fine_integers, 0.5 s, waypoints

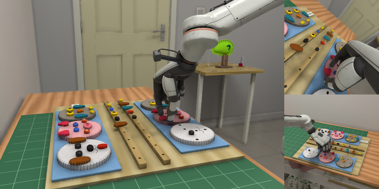R 605 -192 53, 0 0 -100, 6 -100 0, 23, tips 21 36 177, 21 98 178, 9 61 105, -14 57 94, -30 55 85. Base. Camera 909 497 321, -30 -92 -26, -95 31 1
60510,-19157,5275,-31354,-990,-48,2263,2097,3556,17671,2125,9771,17765,901,6127,10541,-1410,5714,9402,-3023,5549,8486,0,0,0

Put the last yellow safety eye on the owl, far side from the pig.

60514,-19185,5312,-31355,-993,-50,1094,2110,4367,17671,2147,9144,17776,872,6172,10515,-1425,5712,9360,-2969,5513,8443,-3,-1,0
